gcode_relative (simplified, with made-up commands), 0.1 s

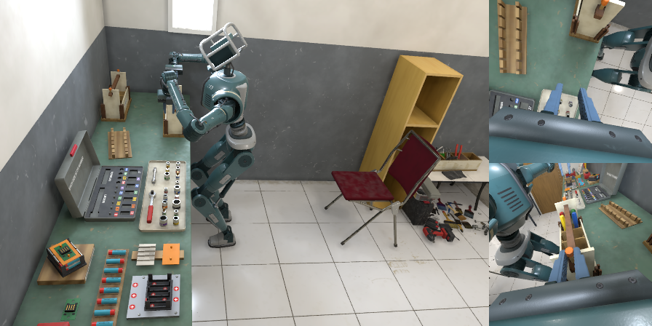R 320 -317 227, -3 90 -43, 100 3 -1, 14. L 341 205 274, 1 -26 -97, -100 -3 0, 30. Base. Camera 303 1942 1143, -18 -81 -56, -98 15 11

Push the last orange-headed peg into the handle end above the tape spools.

T1 G91 G1 X-0.3 Y0.7 Z-0.3 A-0.8 B0.0 C0.0 S0.2
